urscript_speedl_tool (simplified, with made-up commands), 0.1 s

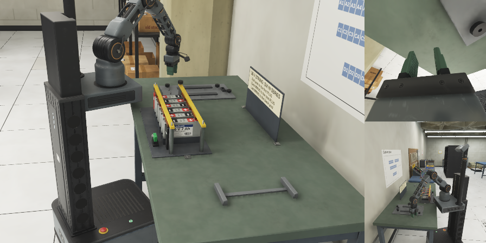R -34 676 2119, 0 100 -1, -39 0 -92, 38. Base. Camera 739, 2 42 91, 100 -4 0

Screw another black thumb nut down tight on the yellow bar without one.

speedl(in_tool([0.000, 0.000, 0.000, 0.00, 0.00, 0.00]), a=5)
rq_move(152)
set_base([-0.133, 0.001, -0.23])
